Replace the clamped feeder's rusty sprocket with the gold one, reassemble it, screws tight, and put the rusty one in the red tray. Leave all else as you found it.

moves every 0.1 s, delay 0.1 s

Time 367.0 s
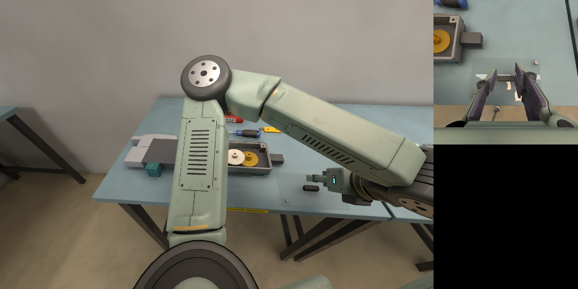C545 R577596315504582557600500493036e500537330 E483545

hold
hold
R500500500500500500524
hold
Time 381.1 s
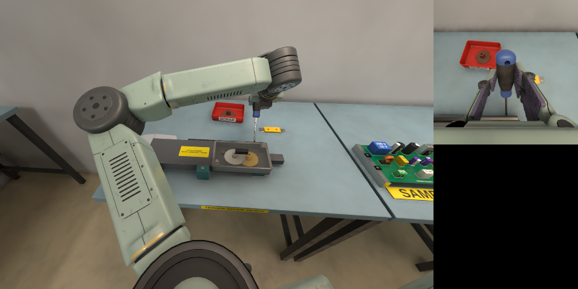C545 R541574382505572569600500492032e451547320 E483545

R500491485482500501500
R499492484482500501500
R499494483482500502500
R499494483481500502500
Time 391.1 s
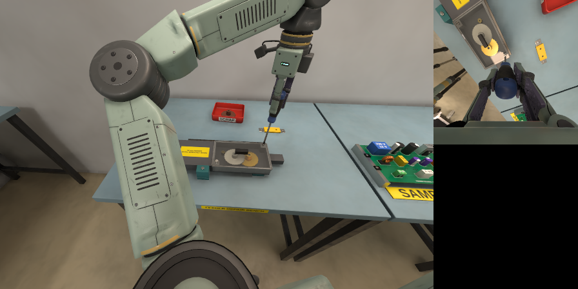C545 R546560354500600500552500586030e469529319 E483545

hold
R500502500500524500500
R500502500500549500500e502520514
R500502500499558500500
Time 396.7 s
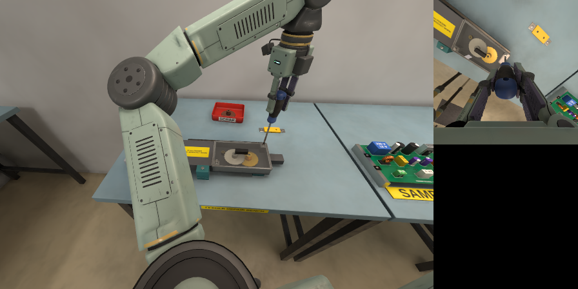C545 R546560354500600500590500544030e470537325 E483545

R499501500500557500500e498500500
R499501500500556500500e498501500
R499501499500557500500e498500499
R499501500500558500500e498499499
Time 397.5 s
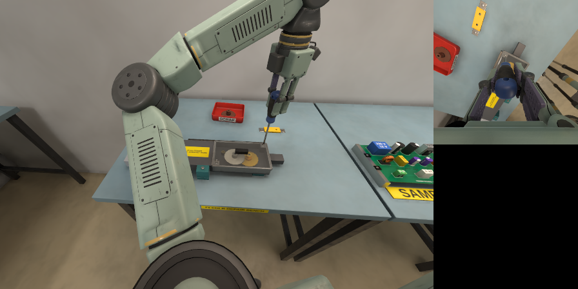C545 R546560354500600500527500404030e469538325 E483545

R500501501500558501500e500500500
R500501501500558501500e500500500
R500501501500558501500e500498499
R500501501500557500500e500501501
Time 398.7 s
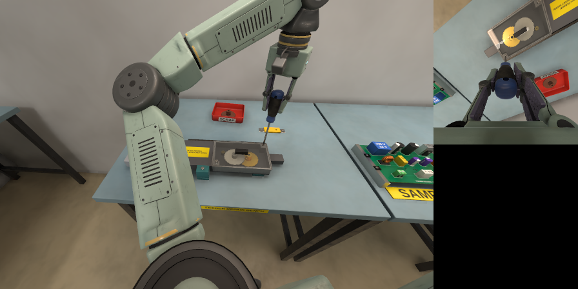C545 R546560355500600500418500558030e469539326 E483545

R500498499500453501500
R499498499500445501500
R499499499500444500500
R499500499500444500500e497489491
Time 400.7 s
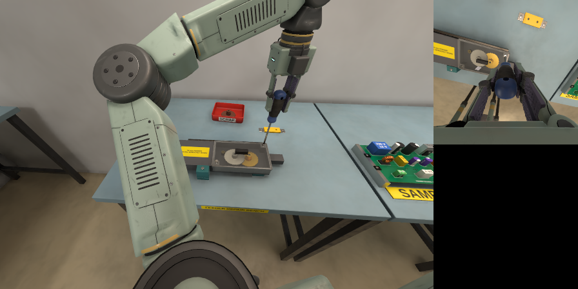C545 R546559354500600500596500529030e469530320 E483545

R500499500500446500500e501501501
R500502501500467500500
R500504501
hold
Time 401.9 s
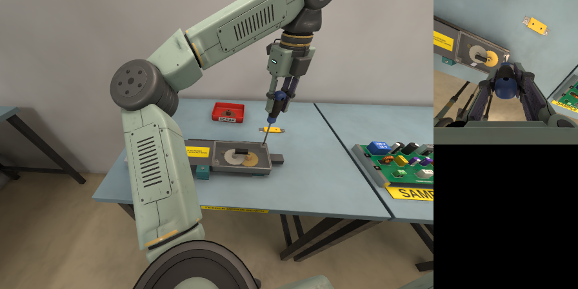C545 R546560354500600501597500524030e470538325 E483545

R499502499499558500500e498502500
R499502499499558500500e498500499
R499502500499558500500e499502501
R499502500500558500500e498500500
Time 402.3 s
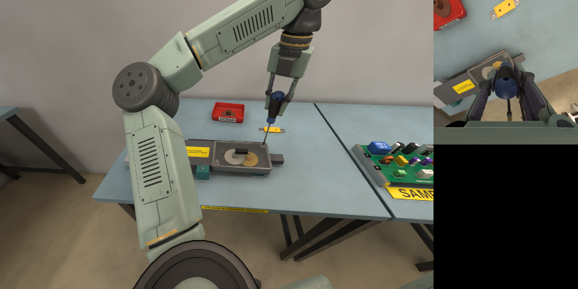C545 R546560354500600501580500440030e470538326 E483545

R499502500500558500500e498502500
R499502500500557500500e499501500
R499502501500558501500e500500500
R499502501500558501500e500501501
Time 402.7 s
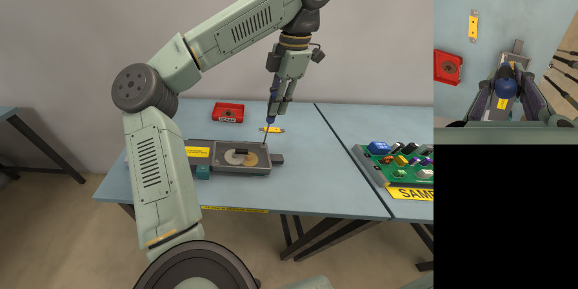C545 R546560354501600501506501400030e469539326 E483545

R499502501500557501500e500499499
R499502501500557501500e500501500
R500502501500559501500e500499499
R500502502500558501500e501499500
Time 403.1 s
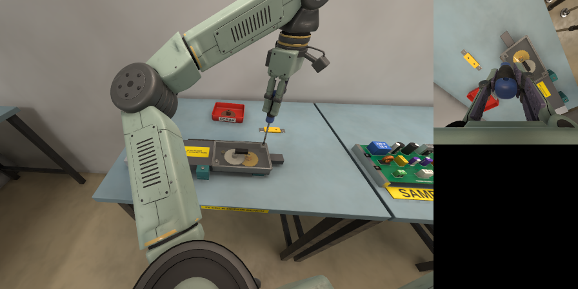C545 R545560354501600500427501432030e469539326 E483545

R500502502500558501500e501500500
R500502501500558500500
R501502501500558500500e503509506
R501501501500553501500e503503503
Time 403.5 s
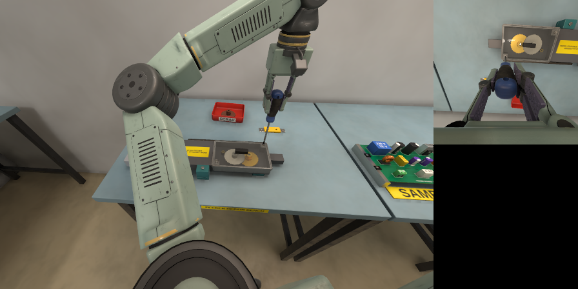C545 R545560355501600500401501513030e470540326 E483545

R501500500500532500500
R500498500500505500500
R499498500500476500500
R499498499500454500500e494481488
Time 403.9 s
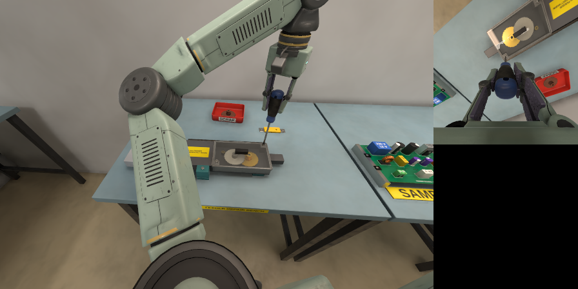C545 R546560355500600500417500556030e471541327 E483545

R499499499500444500500
R499499499500443500500
R500500499500443500500
R500500499500442500500e498490493
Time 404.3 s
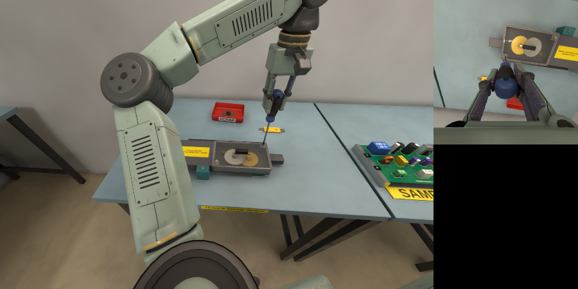C545 R545560354500600500402500482030e468533322 E483545

R500499499500442500500e500501500
R500500499500444500500e500499499
R500500499500443500500e500499499
R501499499500443500500e500502502
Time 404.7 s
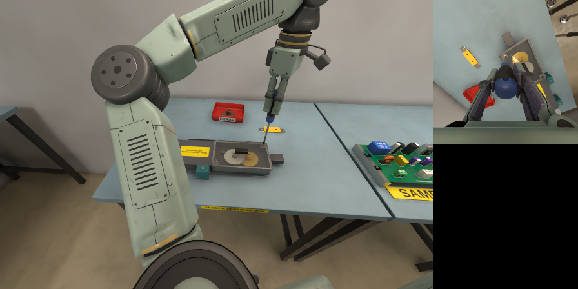C545 R545560354500600500450500413030e468530320 E483545

R501500499500443500500e501501501
R501500500500443500500e501500501
R501500500500444500500e501500500
R501500500500443500500e501498499
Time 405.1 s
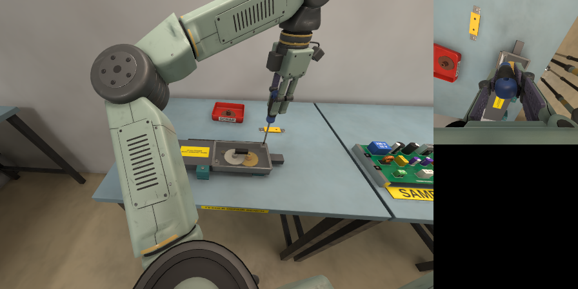C545 R546560354500600500534500406030e468530320 E483545

R501500500500443500500e501501501
R501499500500443500500e501500501
R501500501500444500500e501499500
R500500501500442500500e501497499
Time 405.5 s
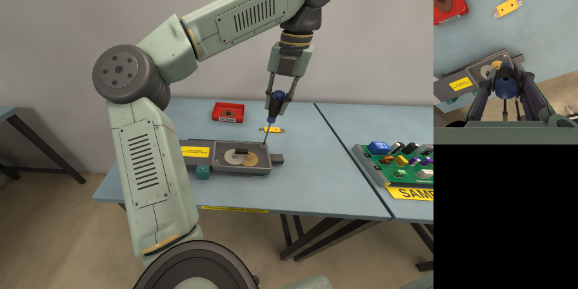C545 R546560354500600500594500465030e468530320 E483545

R500500501500443500500e501501501
R500499501500444500500e501500500
R500500501500444500500e501499499
R500500501500447500500e501504503
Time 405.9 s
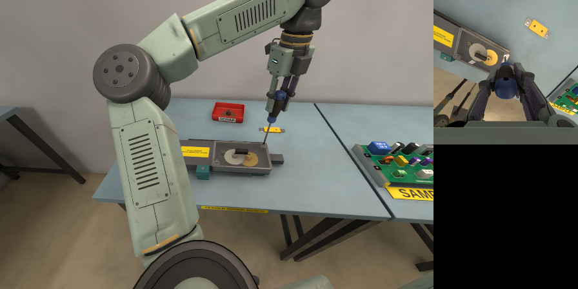C545 R546560354500600500587500550030e469530320 E483545

R500501501500468500500e500507505
R500503500500489500500
hold
hold
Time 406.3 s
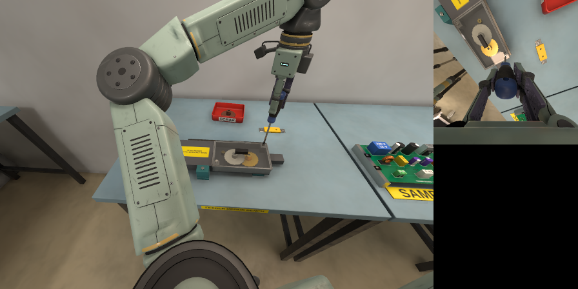C545 R546560354500600500552500586030e469531321 E483545

hold
R500502500500524500500
R500502499500549500500
R500502499500556500500
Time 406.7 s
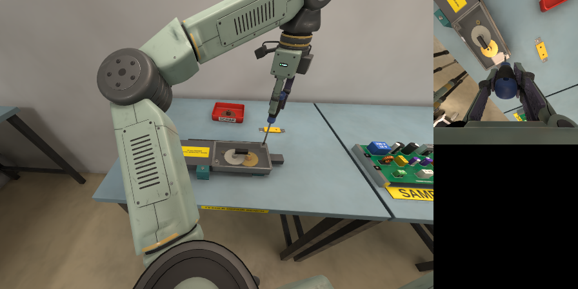C545 R546560354500600500564500577030e469533322 E483545

R500502499499557500500e503514509
R500502499499559500500e502510506
R500502499500559500500e500504502
R499502499500558500500e499504502
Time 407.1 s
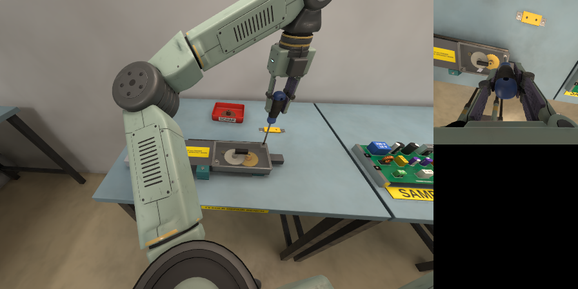C545 R546560354500600500600500502030e470538326 E483545

R499502500499559500500e498501500
R499502500499559500500e498502500
R499502500499558500500e498501499
R499502500500559500500e498500499
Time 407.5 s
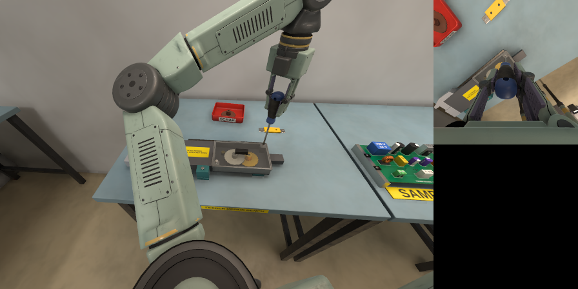C545 R546560354500600500566500425030e470539326 E483545

R499502500500558500500e499502501
R499502501500558501500e499500500
R499502501499558501500e500502501
R499502501499558500500e499500499
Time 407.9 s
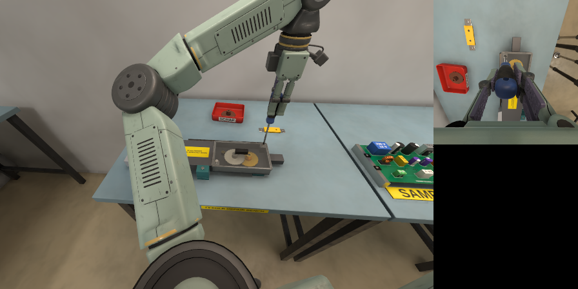C545 R546560354500600501484501401030e469539326 E483545

R499502501500558500500e500500500
R500502501500558501500e500500500
R500502501500558501500e501498500
R500502501500559501500e501501501
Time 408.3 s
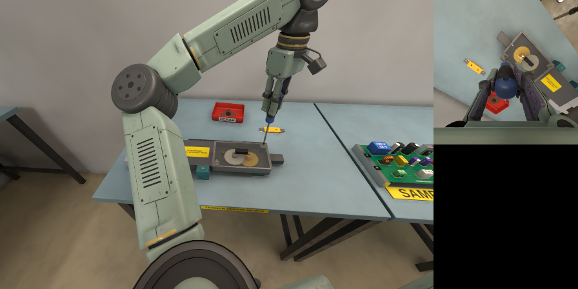C545 R545560354501600500414501449030e469539326 E483545

R500502501500558500500
R501502501500558500500e504509506
R501501501500555501500e503502502
R500500501500533500500
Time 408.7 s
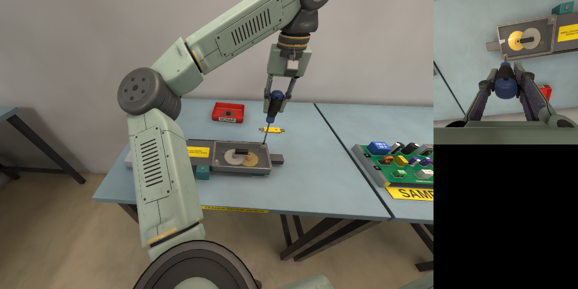C545 R546560355500600500406500533030e470541327 E483545

R500498500500505500500
R500498500500475500500
R499498499501453500500
R499499499501444500500e493478485
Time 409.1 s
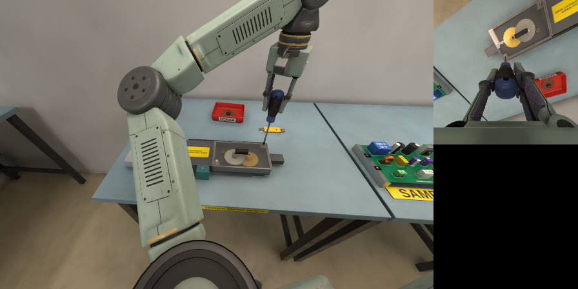C545 R546560355500600500410500544030e470540326 E483545

R499499499500443500500
R499499499500442500500
R500500499500443500500e498492494
R500500499500444500500e499499499
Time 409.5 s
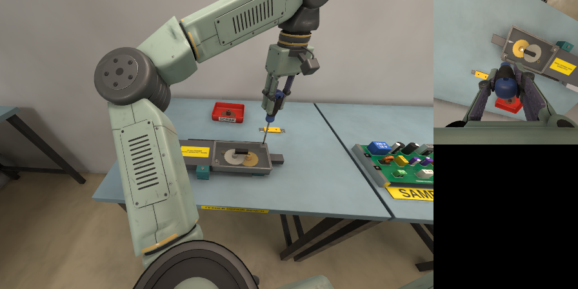C545 R545560354500600500408500460030e468530320 E483545

R500500499500443499500e499499499
R500500499500443500500e500501500
R501500499500444500500e501503503
R501500499500443500500e501499500
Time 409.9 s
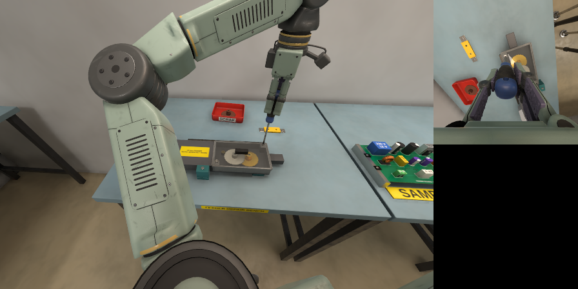C545 R545560354500600500470500405030e468530320 E483545

R501500499500444500500e501499500
R501499500500443500500e501501501
R501500501500443500500e501499500
R501500500500443500500e501500500
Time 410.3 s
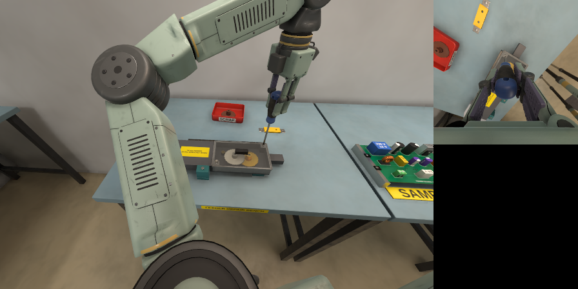C545 R546560354500600500554500416030e468530320 E483545

R501499500500442500500e501500500
R501500501500443500500e501500500
R501500501500444500500e500499499
R501500501500443500500e500503502
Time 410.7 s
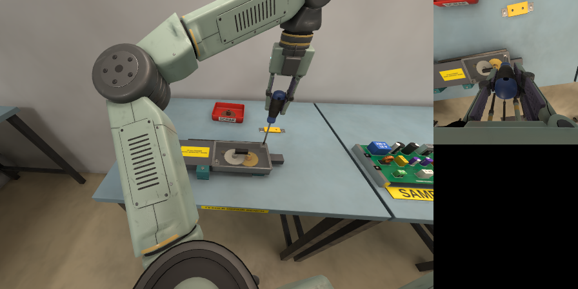C545 R546560354500600500599500486030e469530320 E483545

R500499501500442500500e500500500
R500500501500444500500e500498499
R500500501500447500500e500503502
R500502500500467500500e500507505
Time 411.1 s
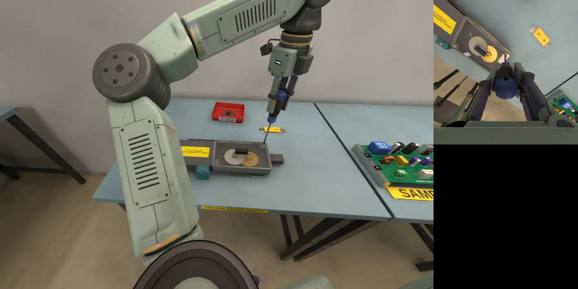C545 R546560354500600500574500567030e469530320 E483545

R500503500
R500502500
R500502500500500500500
hold
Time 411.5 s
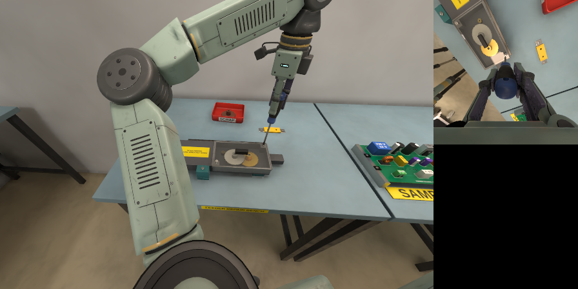C545 R546561354500600500552500586030e469532321 E483545

hold
R500502500500524500500
R500502500500549500500
R500502499500557500500
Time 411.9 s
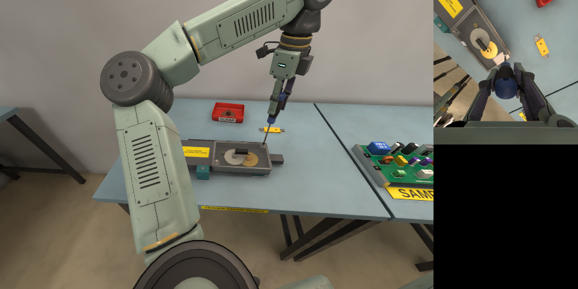C545 R546561354500600500571500571030e469533322 E483545

R500502499499558500500e502515509
R500502499499559500500e501510505
R499502499499559500500e499502500
R499502499499558500500e498502500
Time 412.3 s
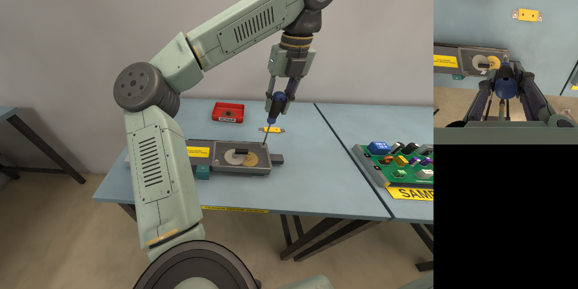C545 R546560354500600500600500491030e470538326 E483545

R499502499499558500500e498501500
R499502500499558500500e499500500
R498502500499559500500e498502500
R499502500500558500500e498500499
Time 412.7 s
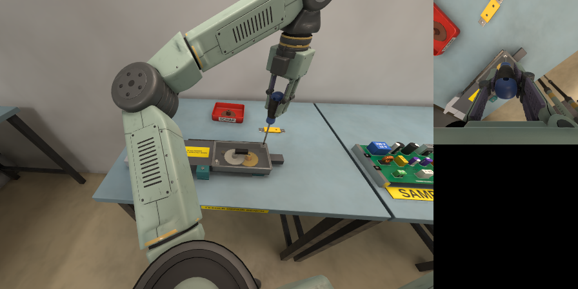C545 R546561354500600500557500418030e469538326 E483545

R499502500500558500500e499502501
R499502501500559500500e499500500
R499502501499559501500
R499502501500559501500e501502501
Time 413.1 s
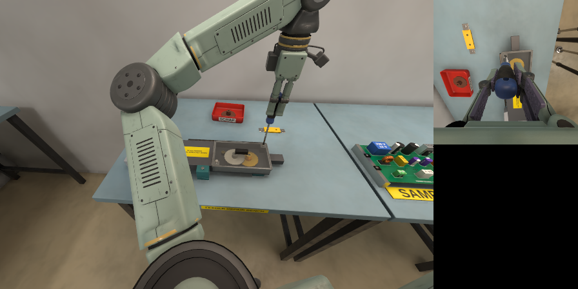C545 R546561354500600500474500403030e469538325 E483545

R499502501500557500500e499501500
R500500500500481500500e501503502
hold
hold
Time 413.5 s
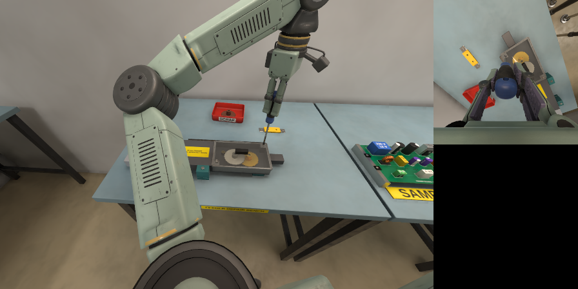C545 R545560354500600500449500414030e469540326 E483545

hold
hold
R499501500500506500500e498495497
R499502500499513500500e497492495
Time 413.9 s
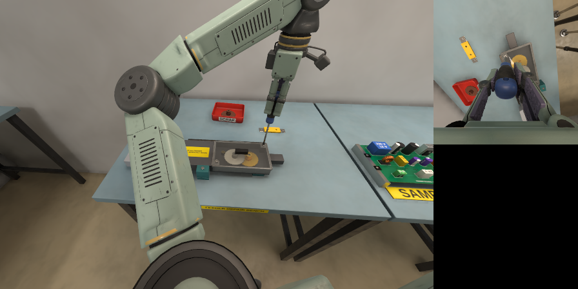C545 R546560354500600500458500409030e470540326 E483545

R499502501499517500500
R499502501500518500500
R500502500500517500500
R500502500500516501500
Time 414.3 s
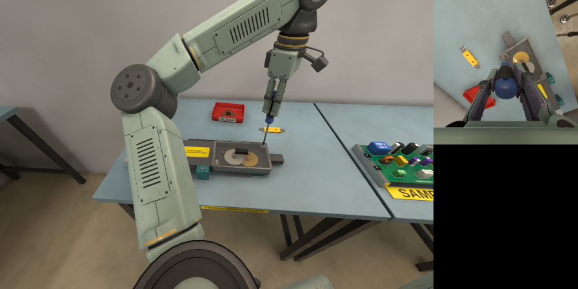C545 R545561354501600500438501422030e469539326 E483545

R500502500500511501500
hold
hold
R500502500500495501500
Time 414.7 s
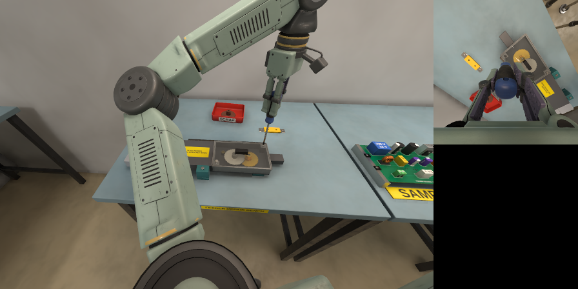C545 R545561354501600500430501429030e469540326 E483545

R500501500500490501500
R500493500500492500500
R499484499500494500500
R493483496500482501500
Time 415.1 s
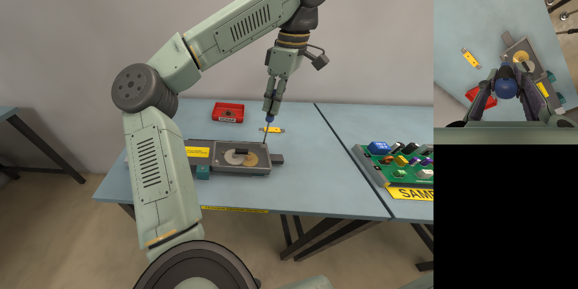C545 R545559354501600500438500422030e469539325 E483545

R485487493500466501500
R480494491500454500500
R478498489500448499500
R476499488499444500500e475485475
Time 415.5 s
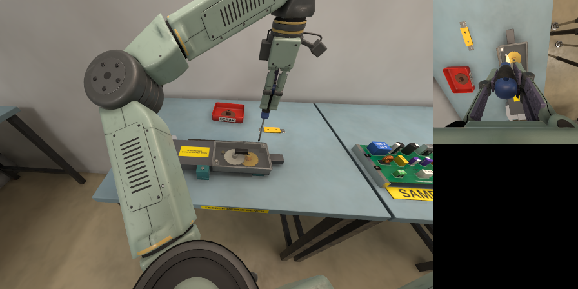C545 R538554351500600500488500401030e465532320 E483545

R476499489499444500500e478490479
R477499490499445500500e479498485
R477500489500445501500e480500485
R477500488500445501500e481500484
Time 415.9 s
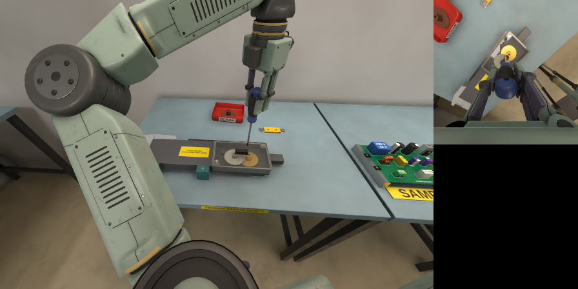C545 R528554346501600500567499426030e454528310 E483545

R477499489499445500500e481499483
R477499490499445500500e482498481
R477500489499444500500e482499481
R478499489500445500500e483502483
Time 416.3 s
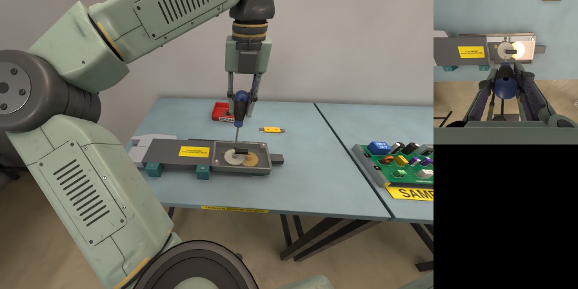C545 R517554341501600500600499502030e445527302 E483545

R477499489500445501500e484500481
R476500489499444501500e484499478
R479501490499448500500e486499479
R485507493499462500500e487505487
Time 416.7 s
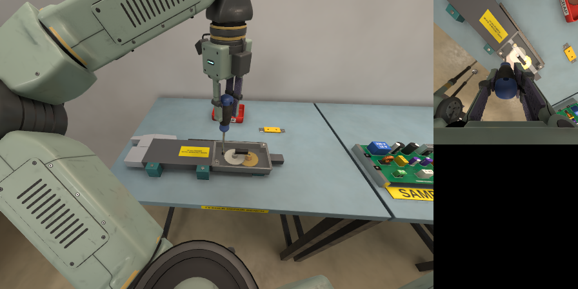C545 R507554336500600500566500575030e437527293 E483545

R491513495500478500500e490506493
R496510498500490500500
hold
hold
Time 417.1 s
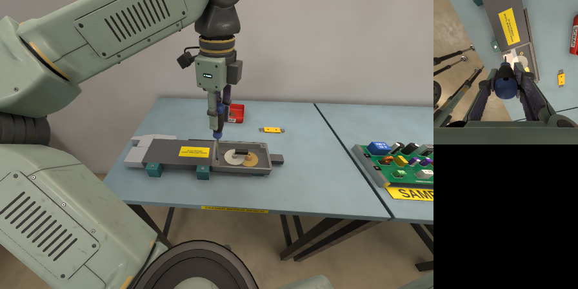C545 R504558335501600500540500592030e433529289 E483545

hold
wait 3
R499503502
R499505503500501501500
R499505502
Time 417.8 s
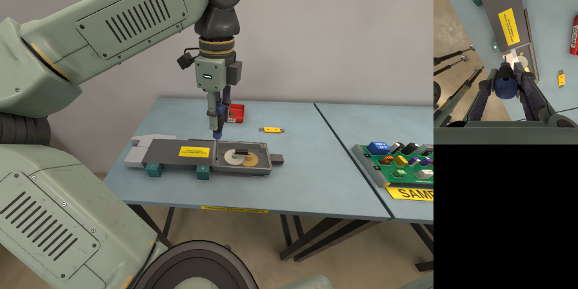C545 R504559335500600500541500591030e433530289 E483545

R500504501500504500500
R500503500501524500500
R500503500501546500500
R500503501500556500500e499524521
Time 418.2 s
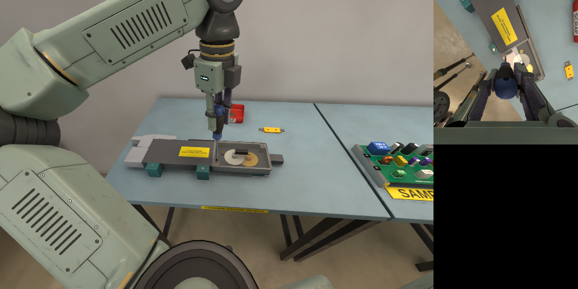C545 R504560335500600500562500578030e432532292 E483545

R500503501500559500500e500514511
R500503500501558500500e499502499
R500503499501559500500e498499497
R500503500500559500500e498501499
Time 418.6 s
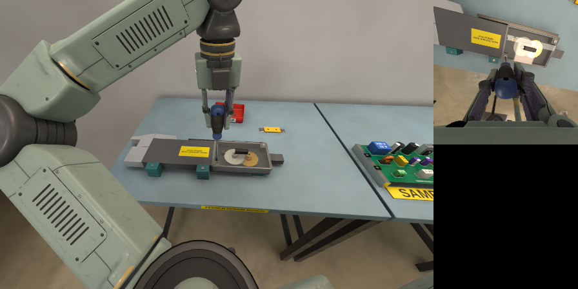C545 R504559335500600500600500502030e432537297 E483545

R499502500500558500500e499503501
R499502500500558500500e499504501
R499502500500557500500e499503501
R499502500500558500500e499500499
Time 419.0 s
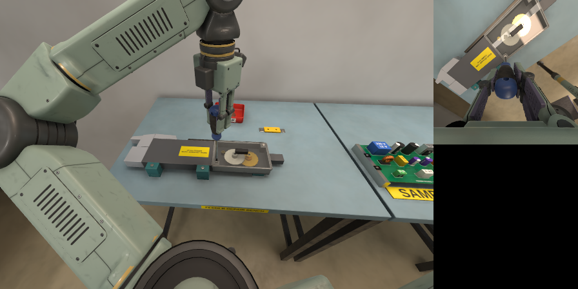C545 R504559335500600500565500424030e432538297 E483545

R500502500500557500500e499498497
R499502500500558500500e499499498
R499502500500557500500e499501499
R499502501500558500500e499501499
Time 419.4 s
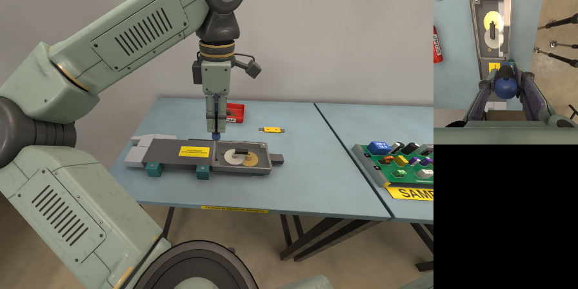C545 R503560335500600500484500401030e432538296 E483545

R499502501500558500500e499501500
R499502501500557500500e499502501
R499502501500557500500e499499498
R500502501500559500500e499498497
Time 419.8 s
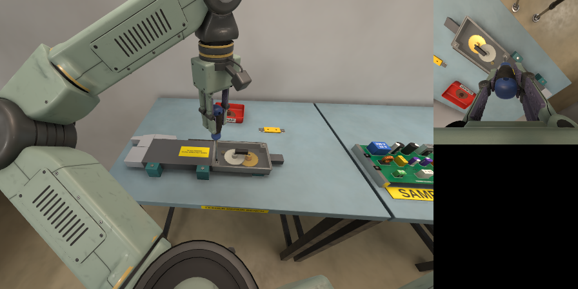C545 R503560335500600500414500449030e432538297 E483545

R500502501500558500500e500501500
R500502501500557500500e500503502
R499502501500554500500e500501501
R499500501500531500500
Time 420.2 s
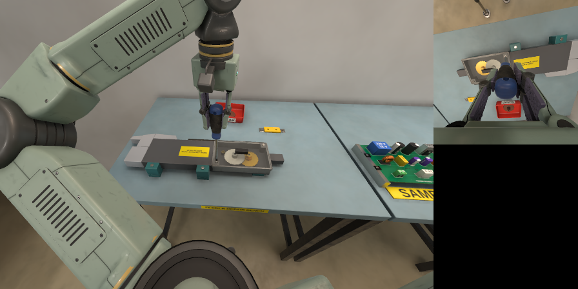C545 R503560335500600500405500532030e432538296 E483545

R500498500500505500500e500495496
R500498500500475500500e501483486
R500498499501454501500e501478480
R500499499501445500500
